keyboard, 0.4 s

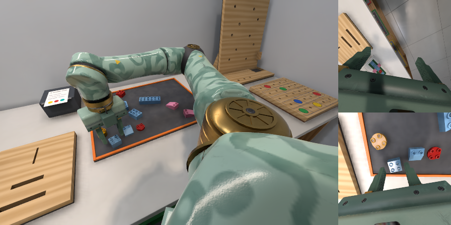R -180 343 301, -1 100 1, 76 0 65, 45. L -347 153 -94, 0 100 0, -29 0 -96, 110. Base. Head -73 39. Camera 389, 0 64 77, 100 0 0

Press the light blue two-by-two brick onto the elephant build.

R> f12
